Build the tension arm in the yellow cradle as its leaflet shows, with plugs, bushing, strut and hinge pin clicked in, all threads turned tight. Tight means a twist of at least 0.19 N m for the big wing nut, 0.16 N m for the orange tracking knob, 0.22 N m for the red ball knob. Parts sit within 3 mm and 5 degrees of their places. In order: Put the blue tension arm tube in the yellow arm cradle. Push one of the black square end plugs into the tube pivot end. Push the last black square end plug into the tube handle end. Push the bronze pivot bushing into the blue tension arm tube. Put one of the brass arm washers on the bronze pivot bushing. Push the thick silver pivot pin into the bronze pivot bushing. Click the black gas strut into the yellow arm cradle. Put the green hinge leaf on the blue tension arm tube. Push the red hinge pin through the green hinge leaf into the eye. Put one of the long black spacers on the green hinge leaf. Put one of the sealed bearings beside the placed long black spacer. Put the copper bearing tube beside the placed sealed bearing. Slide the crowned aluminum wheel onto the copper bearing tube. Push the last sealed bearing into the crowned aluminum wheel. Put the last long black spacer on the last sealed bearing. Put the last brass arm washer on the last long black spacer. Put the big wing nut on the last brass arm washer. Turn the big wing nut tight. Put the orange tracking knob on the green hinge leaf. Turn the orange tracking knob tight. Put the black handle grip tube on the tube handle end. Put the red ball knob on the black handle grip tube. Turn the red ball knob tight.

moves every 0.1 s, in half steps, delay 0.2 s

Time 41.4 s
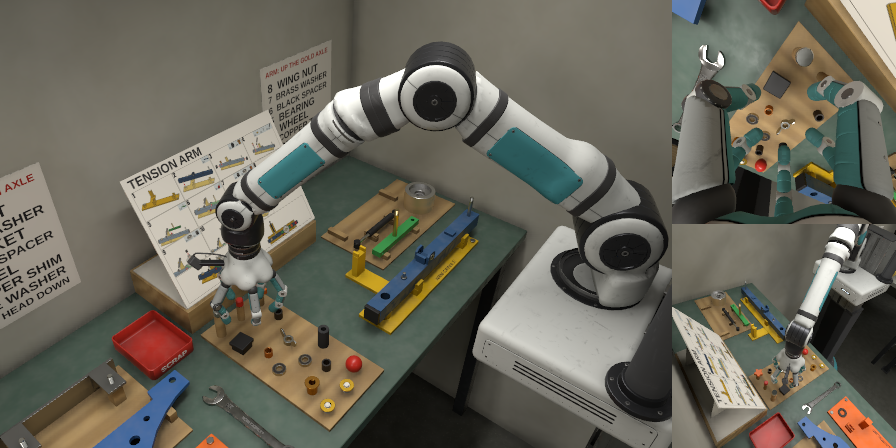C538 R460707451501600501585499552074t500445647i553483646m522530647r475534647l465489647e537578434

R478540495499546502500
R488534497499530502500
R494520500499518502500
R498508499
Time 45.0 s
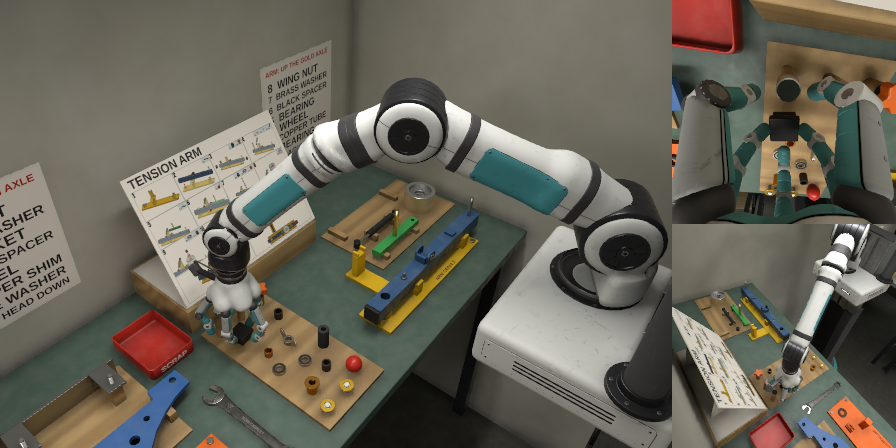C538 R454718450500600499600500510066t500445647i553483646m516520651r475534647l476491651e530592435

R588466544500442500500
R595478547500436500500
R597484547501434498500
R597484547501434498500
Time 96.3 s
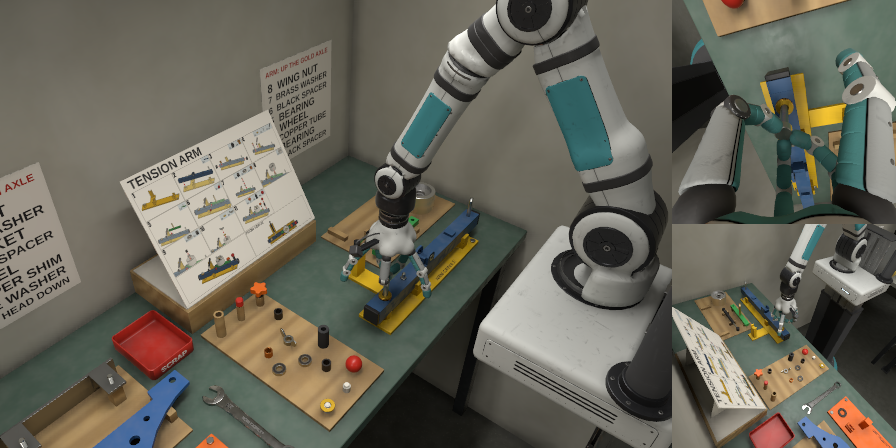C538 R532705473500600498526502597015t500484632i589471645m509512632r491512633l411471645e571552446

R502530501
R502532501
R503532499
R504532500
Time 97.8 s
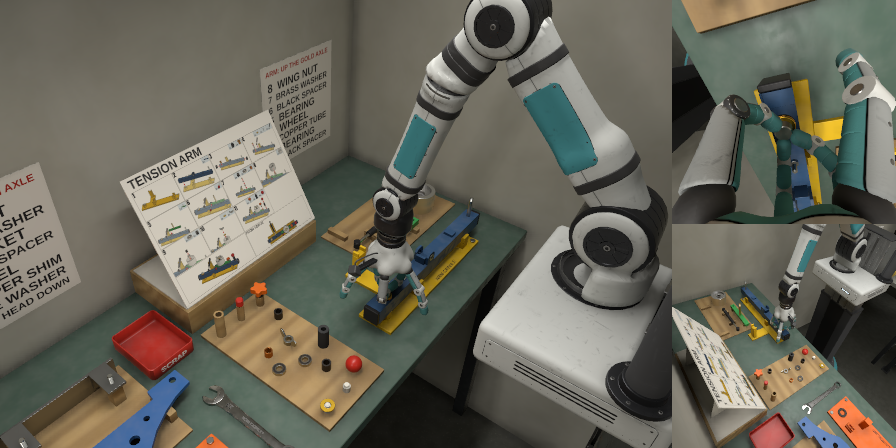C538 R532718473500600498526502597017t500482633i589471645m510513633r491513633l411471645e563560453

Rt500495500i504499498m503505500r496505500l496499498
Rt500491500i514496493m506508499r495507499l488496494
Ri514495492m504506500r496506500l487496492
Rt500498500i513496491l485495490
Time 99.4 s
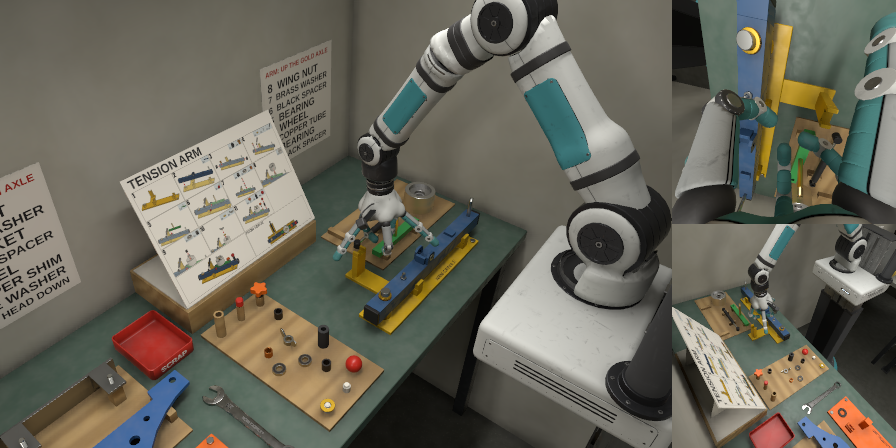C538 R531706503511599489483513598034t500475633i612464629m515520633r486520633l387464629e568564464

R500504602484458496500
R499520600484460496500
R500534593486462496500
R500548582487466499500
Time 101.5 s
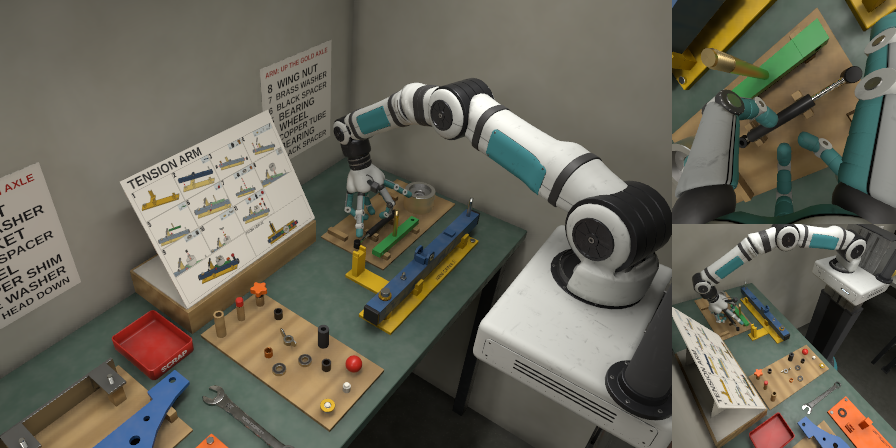C538 R531724551529593476428538558034t500475633i612464629m515520633r486520633l387463629e562615492

hold
R503498499
R503500499t500502500m499498500r501498500
R506512496t500505500m497496500r503496500
R508524490t500505500m497496500r503496500
R512532488t500505500m497496500r503496500
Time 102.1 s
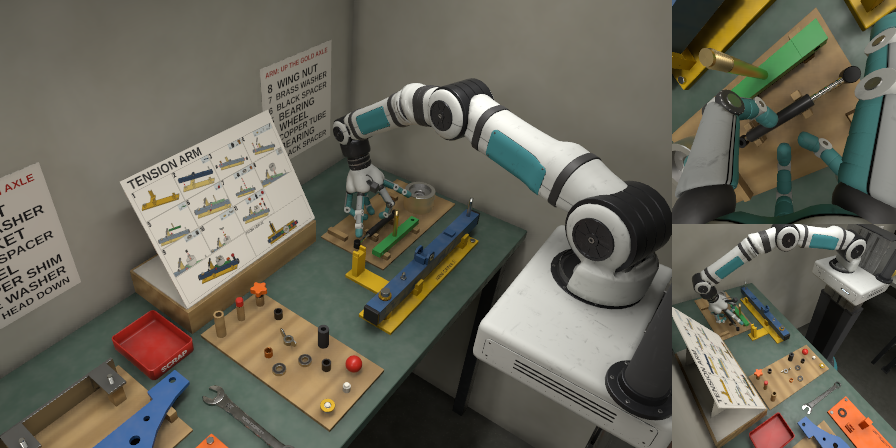C538 R531724551529593476428538558034t500476633i612464629m515520633r486520633l387463629e562615492

R512532488t500505500m497496500r503496500
R510526491t500505500m497496500r503496500
R507516494t500505500m497496500r503496500
R503508497t500500499m500499500r500499500
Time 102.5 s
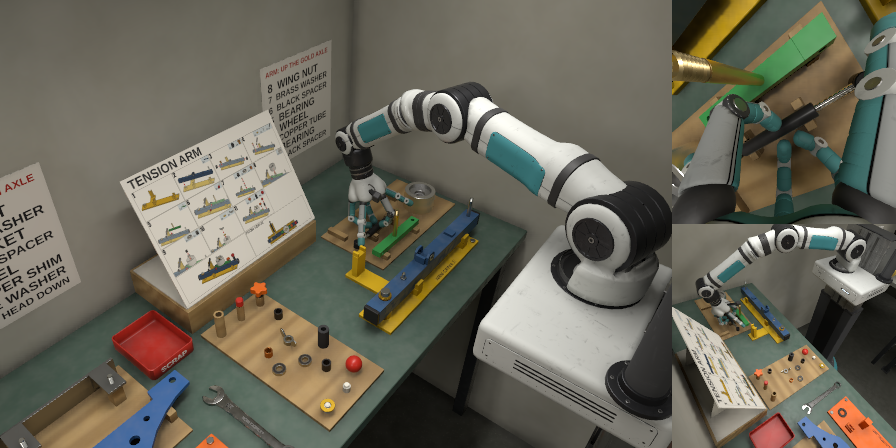C538 R533731549529593476428538558021t500482633i612464629m511515633r489515633l387463629e562617492

Rt500507494i498501502m497494495r503495495l503501503
Rt500514488i494502505m493490490r506490490l506502505
Rt500518485m491486487r509486487l506502505
Ri494502505m492487489r508487489l506502505
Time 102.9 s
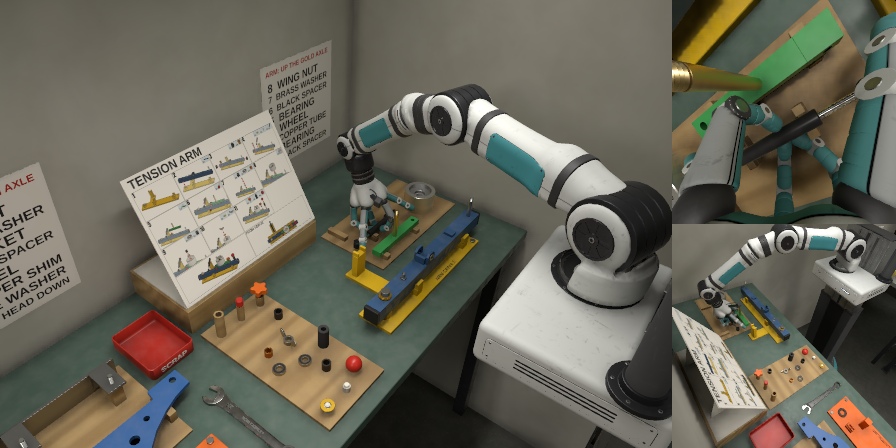C538 R533733549529593476428538558016t500484632i612464630m509513633r491513632l387463629e562618492

Ri494502505r507487490l506502505
R501496498i494502505l506502505
Ri494502504l506502504
Ri494502504l506502504
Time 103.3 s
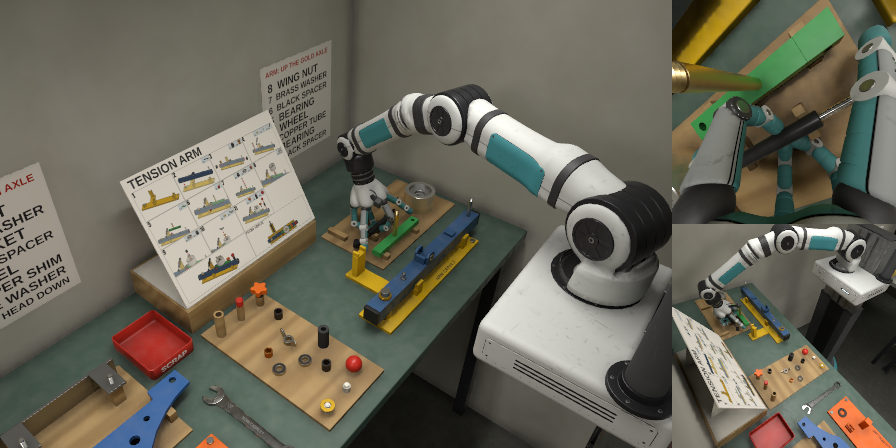C538 R534733549529593476428538558012t500486631i605466636m507512631r493512630l395466636e562618492

Rt500517486i493502504m494487490r506487491l506502504
R503494499i493502504l506502504
R503482499
R501468498i495501502l502501501
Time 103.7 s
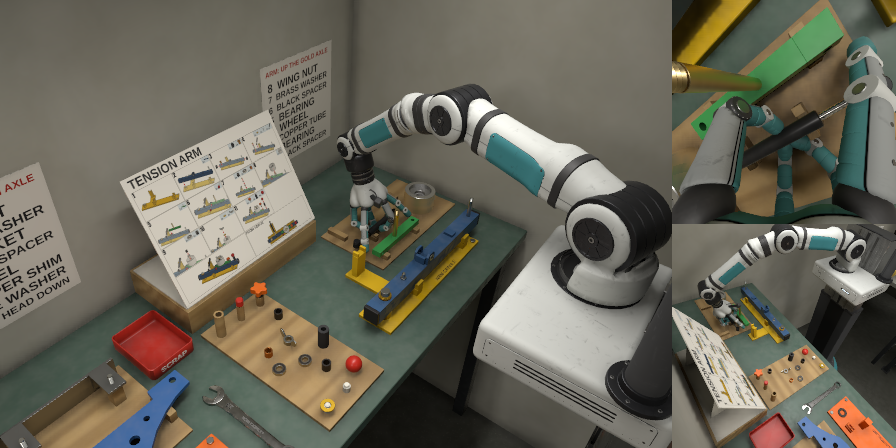C538 R533733548529593476428538558012t500486631i597468641m507512631r493512630l402468641e562618492

R500450494501494503500
R500436485500488504500i497501501l501500500
R497420475502478505500
R495416461501466507500r505487491l502500501
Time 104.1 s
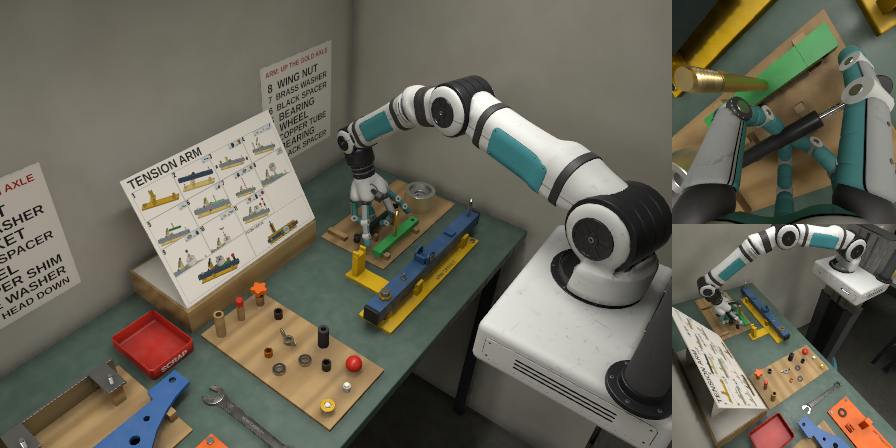C538 R533727548529593477427537557012t500486631i591470644m507512631r493512631l406470643e562611491

R491436440502444510500l503501501
R487464423502426510500
R486482414504420506500
R486490414505418504500
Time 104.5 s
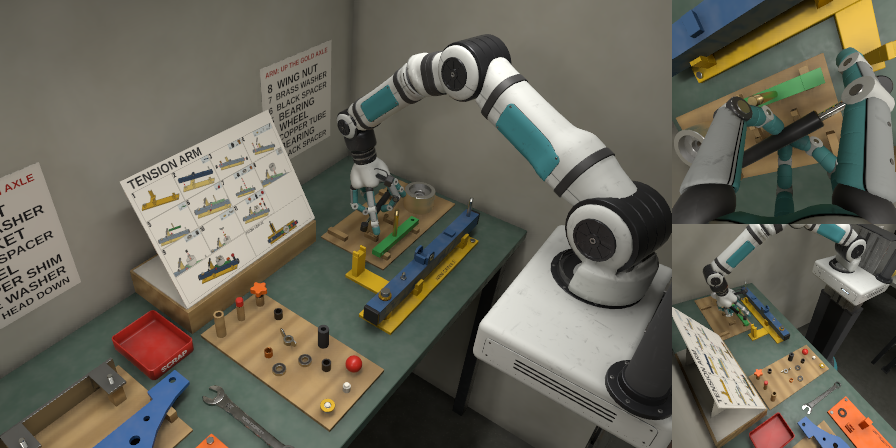C538 R532712540528595487411531534012t500486631i589471645m507512631r493512631l408470644e562589483

R486492414504418500500
R487492417504420495500t500517485m495486490l501500500
R488494421505426493500
R489498428506432492500
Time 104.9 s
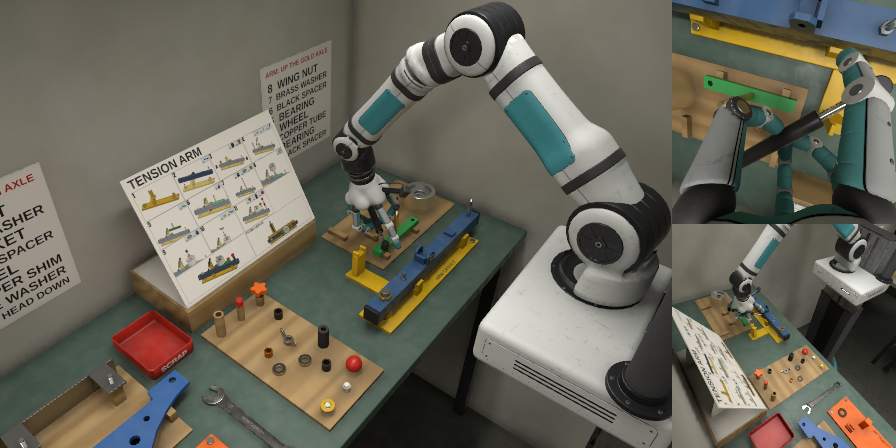C538 R528709522527596508407528476012t500486631i589471645m507512631r493512631l410471645e560573468

R493506440504444491500
R495514455502458490500
R499518476502476494500r504486491
R501516492
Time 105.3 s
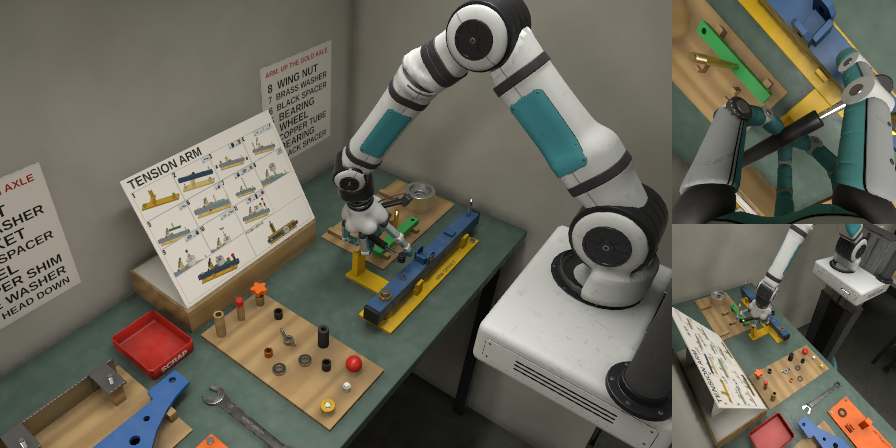C538 R525709506524594526433535434012t500486631i589471645m508511631r493512631l411471645e557566457

R503508497
hold
hold
R502498501
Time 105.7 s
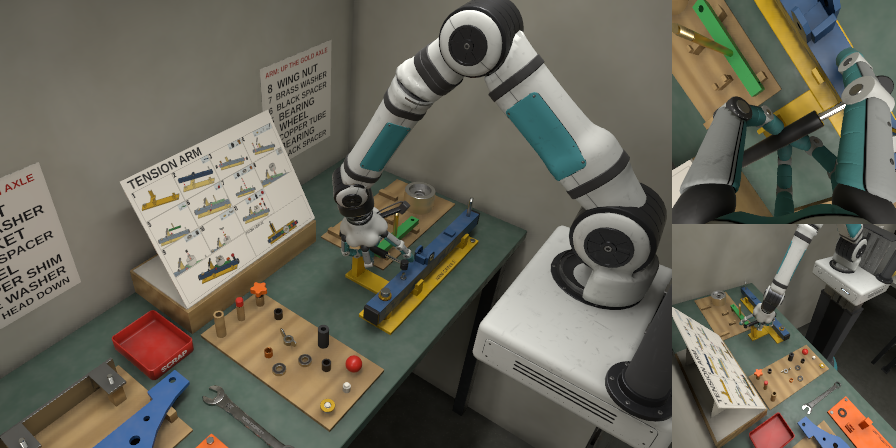C538 R525713503523593529442537428012t500486631i589471645m508511631r493512631l411471645e555568455

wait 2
Rm496486490
hold
R504498500500498500500
hold
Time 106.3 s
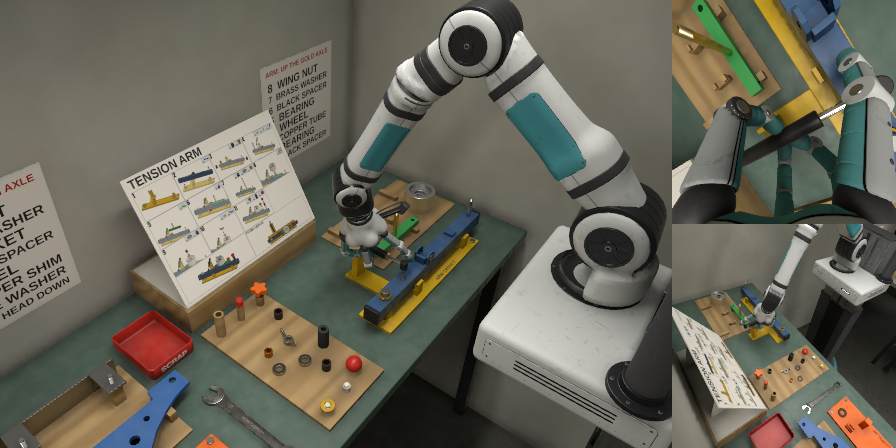C538 R525713503523593529441537428012t500486631i589471645m508511631r493512631l411471645e555568455

R502498501
R502500501
R504508502502502501500
R506518502504502502500t500518484r503486491
R504522500504502502500
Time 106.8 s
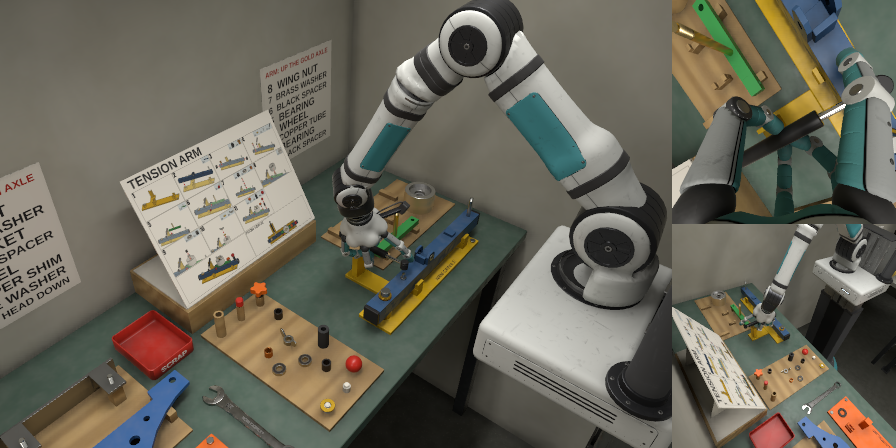C538 R525713503523593529442537427012t500486631i589471645m508511631r493511631l411471645e555568455

R504518500
R502512501
R502510501m497486491
hold
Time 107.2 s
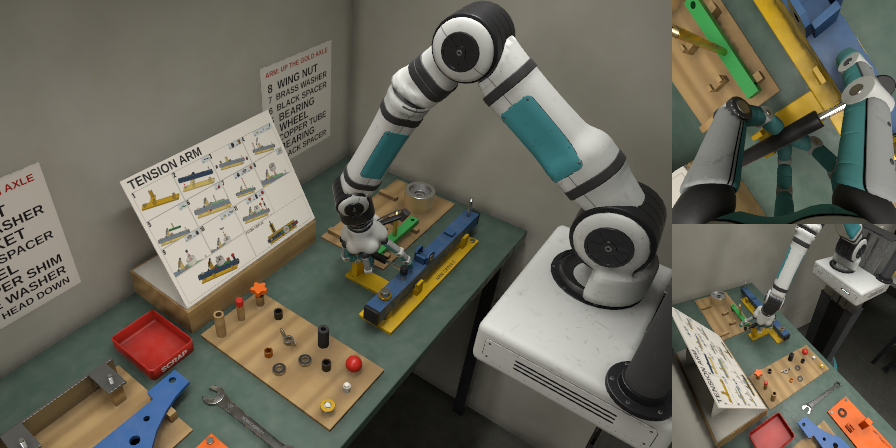C538 R525718503523592531441539429012t500486631i589471645m508511631r493512631l411471645e553571456

R503500499
hold
hold
hold
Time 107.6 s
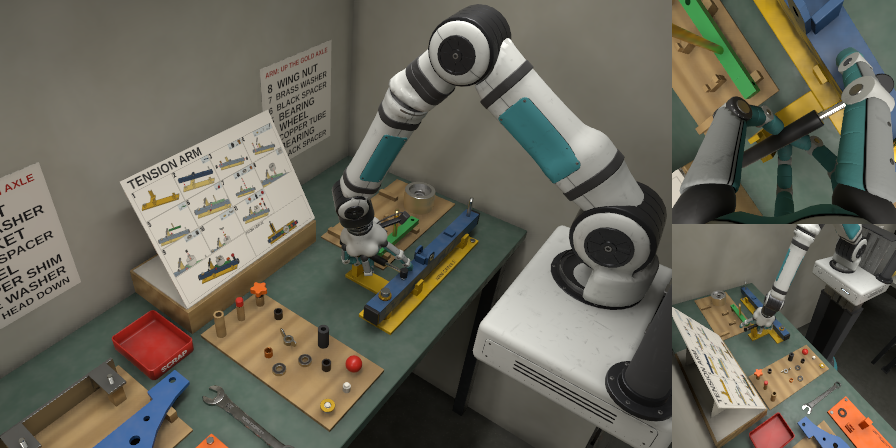C538 R525719503523592531441539429012t500486631i589471645m508511631r493512631l411471645e552572457

hold
R504498502
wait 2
Rt500518483r502485491
hold
Rt500514488m496490494r501489493
Rt500505496m499496498r501496498
Rt500499500m500499500r501500500
Rm501500500r500500499
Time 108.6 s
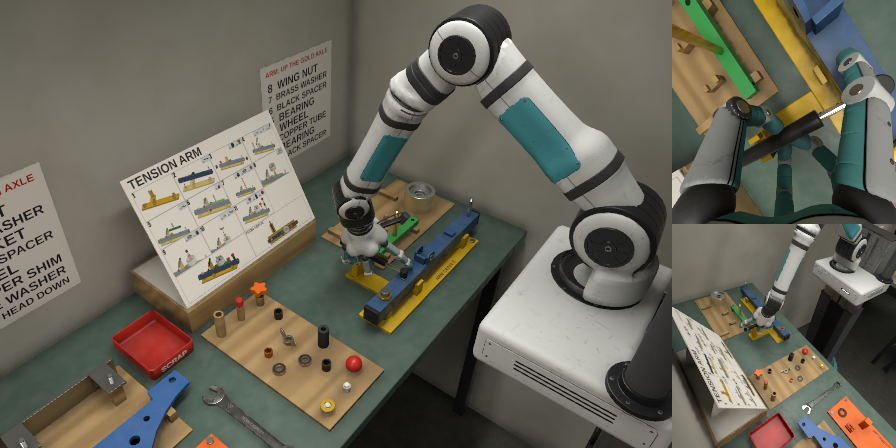C538 R525719503523592531441539429012t500486632i589471645m508511631r493512631l411471645e552572457

Rt500500499m501500499r499500499
Rt500500499m501501499r499500499
Rt500498499i503499499m502502499r497502500l497499499
Rt500493499i510497495m505506500r494506500l490497495
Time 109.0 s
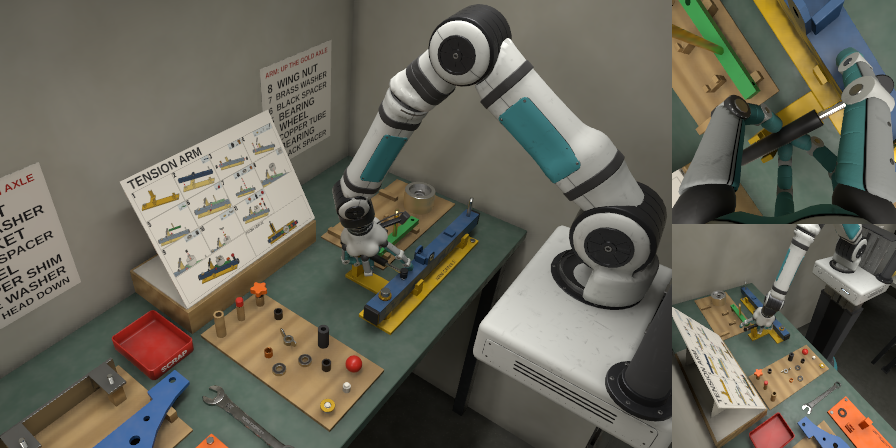C538 R525719503523592531441539429016t500483632i589471645m509513632r492513632l411471645e552572457

Rt500492500i513496492m506507501r493507501l487496492
Rt500495501i513496492m504505501r496505501l487496492
R503496499t500502501i515495488m499499501r501499501l484495488
R500482496t500505500m497497500r503496500
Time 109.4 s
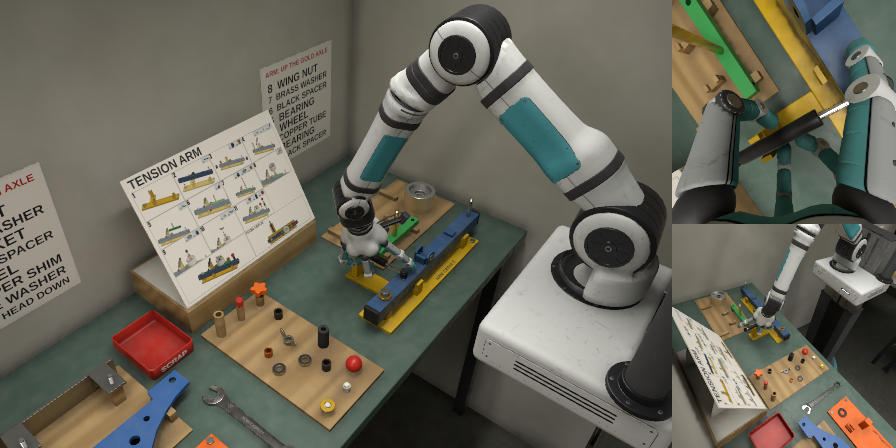C538 R525719503523592531441539429031t500476632i600468639m514519632r486519632l401468639e552572457

R501470487499502502500t500505500m497496500r503496500
R522466474491514511500t500505500m497496500r503496500
R548470464480524522500t500504500m498496500r503496500
R565474458474530526500t500504500m497496500r503496500
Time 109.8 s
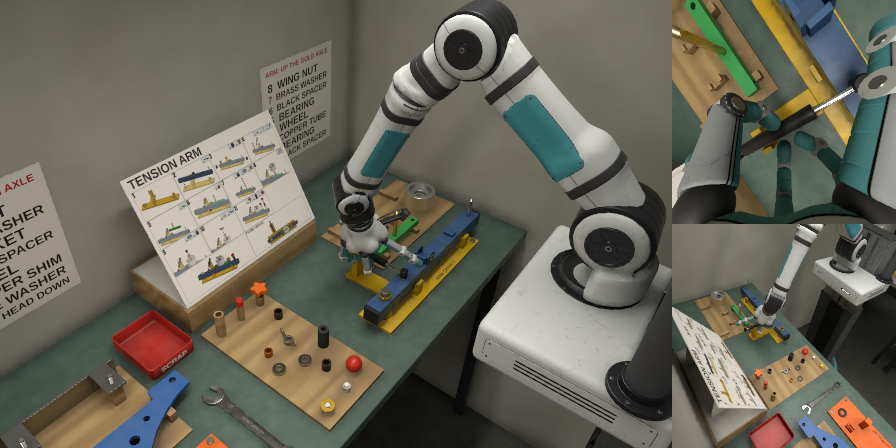C538 R526715501522593530439537430024t500480632i612464629m511516632r488516633l388464629e553569455

R572478457471532527500t500505500m497496500r503496500
R565486460474528526500m497496500r503496500
R550496469480524522500t500505500m497496500r503496500
R529510482488514512500t500504497i500500501m498497497r502497497l501500501
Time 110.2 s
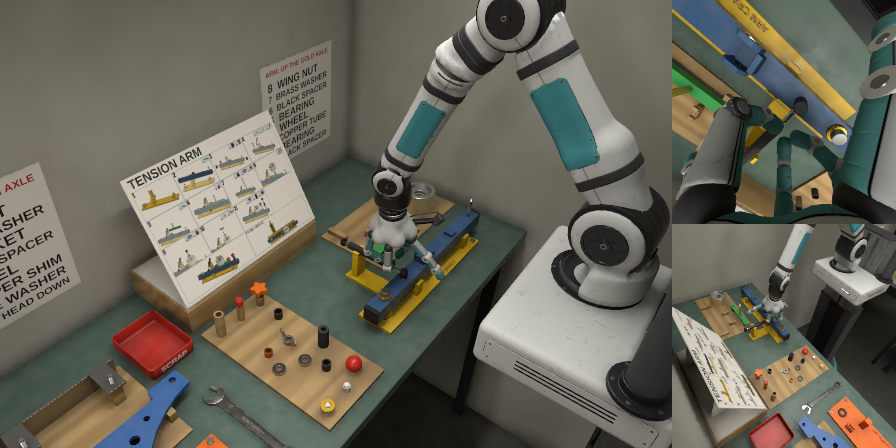C538 R539710491507599508420511442012t500486632i613463629m508512633r492511633l387463629e567558455

R511522494t500501500m499499499r501499499l499500500
R505522498498502499500t500502499m498498498r502498498l500500501
R502516501t500507495i496501504m495494495r505494495l505502504
R503512499t500500501i499500500m500500501r501500501l501500500
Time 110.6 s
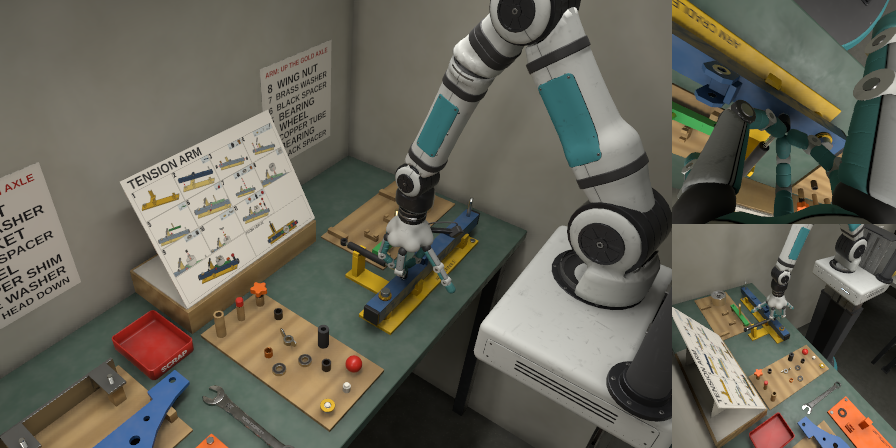C538 R543713488500600501414500448006t500490631i613463629m507509632r493508632l387463629e572557457

R503512499t500500501m498500500r502500500l499500499
R504516500t500498502i498501501m499501501r501502501l499499499
R504520500t500497503i503499497m500503503r500503503l495498496
Rt500499501i504499497m498501501r502501501l497499497
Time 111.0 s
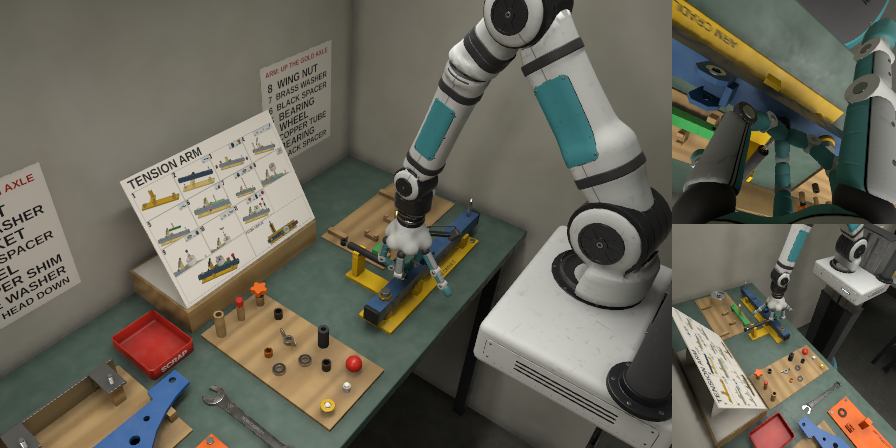C538 R543715488500600501414500449001t500493630i609464633m507506630r493506630l391465633e571558459

R504518500t500503499i502500498m496498499r504499499l500500499
Rt500507496i498501502m494495497r506496497l506502505
Rt500509494i494502505m493493495r507494495
Ri494502505m492493495r508493495l506502505
